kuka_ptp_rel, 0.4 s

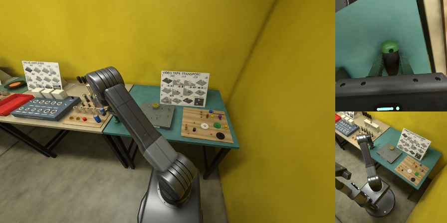R joints -56 61 62 0 57 -107, 460 487 854, 0 0 -100, 29 96 0, 33. Torso joints 481. Base. Head 8 43. Camera -87 15 1527, 72 10 -69, 14 -99 0

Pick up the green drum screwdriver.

PTP_REL {A1 0.02, A2 -0.96, A3 0.00, A4 0.00, A5 0.96, A6 -0.02}
GRIP(0.0)
